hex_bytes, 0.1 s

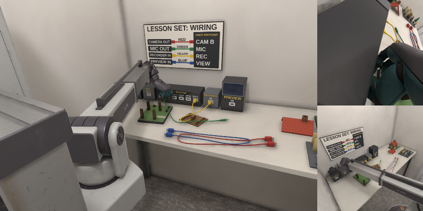R 2 558 1272, 2 100 3, 86 0 -51, 0, tips 15 38 104, 19 57 105, 7 33 70, -8 28 64, -17 31 56. Base. Camera 596, -3 43 90, 100 8 0

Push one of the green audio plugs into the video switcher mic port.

81A7FE7FF7F77F1805FFF800800800800800800800800800800800800800800800800800800
